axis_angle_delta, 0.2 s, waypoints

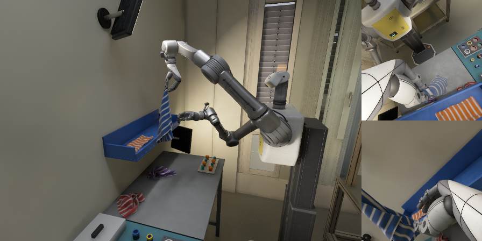R 623 -34 476, 26 96 -10, 96 -26 0, 25, tips 15 31 134, 25 72 135, 6 73 135, -11 73 131. L 668 98 682, 53 7 -85, 84 12 53, 0, tips 18 -45 135, 26 -56 136, 7 -53 136, -11 -52 132. Base. Camera 216 1178 831, 31 -91 -28, -95 -32 -1

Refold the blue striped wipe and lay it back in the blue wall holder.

right position: 1.1 0.9 0.8; rotation: -0.15 -0.03 0.99 7.9; gripper: 2.6; thumb: 0.0 -0.2 0.0; index: 0.0 0.0 0.0; middle: 0.0 0.0 0.0; ring: 0.0 0.0 0.0
left position: 0.0 0.0 0.0; thumb: 0.2 -2.3 -0.9; index: -0.4 1.3 -0.5; middle: -0.1 0.8 -0.4; ring: 0.0 0.0 0.0
base: 0.0 0.0 0.0
